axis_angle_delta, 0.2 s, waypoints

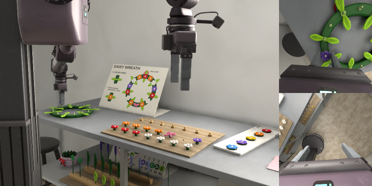R 393 -330 330, 0 0 -100, 0 -100 0, 110. L -90 733 48, 0 1 -100, 35 -94 0, 34. Base. Camera 236 -1038 434, 8 98 -18, 100 -8 1

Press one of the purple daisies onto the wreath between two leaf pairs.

right position: 0.0 0.1 0.0; rotation: -0.83 -0.55 -0.02 0.1
left position: 0.0 -0.2 -1.0; rotation: -0.84 0.01 0.54 0.2; gripper: 2.8
base: 0.0 0.0 0.0
